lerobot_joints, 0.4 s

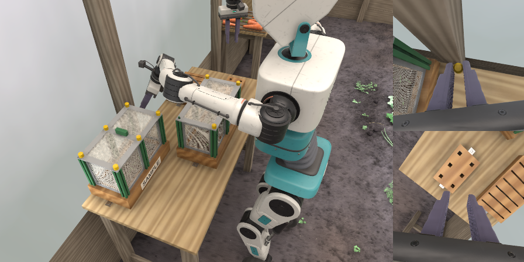R joints 113 66 -99 93 -80 102 -101, 451 -400 307, 0 0 -100, 78 62 0, 32. L joints 95 2 -114 57 -104 68 -94, 675 72 161, 46 20 -86, 40 -92 0, 17. Torso joints 383. Base. Camera -82 867 1025, 37 -61 -70, -87 -48 -4
{"right_j1.pos": 113.3, "right_j2.pos": 66.2, "right_j3.pos": -98.9, "right_j4.pos": 93.2, "right_j5.pos": -79.9, "right_j6.pos": 102.1, "right_j7.pos": -101.0, "right_grip.pos": 25, "left_j1.pos": 95.0, "left_j2.pos": 2.0, "left_j3.pos": -114.1, "left_j4.pos": 57.0, "left_j5.pos": -103.8, "left_j6.pos": 67.8, "left_j7.pos": -94.2, "left_grip.pos": 13, "t1.pos": 382.9, "forward.pos": 0.0, "left.pos": 0.0, "turn_left.pos": 0.0}

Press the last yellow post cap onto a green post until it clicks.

{"right_j1.pos": 113.3, "right_j2.pos": 66.2, "right_j3.pos": -98.9, "right_j4.pos": 93.2, "right_j5.pos": -79.9, "right_j6.pos": 102.1, "right_j7.pos": -101.0, "right_grip.pos": 25, "left_j1.pos": 109.7, "left_j2.pos": 12.4, "left_j3.pos": -112.3, "left_j4.pos": 82.0, "left_j5.pos": -98.7, "left_j6.pos": 76.4, "left_j7.pos": -85.6, "left_grip.pos": 0, "t1.pos": 382.5, "forward.pos": 0.0, "left.pos": 0.0, "turn_left.pos": 0.0}
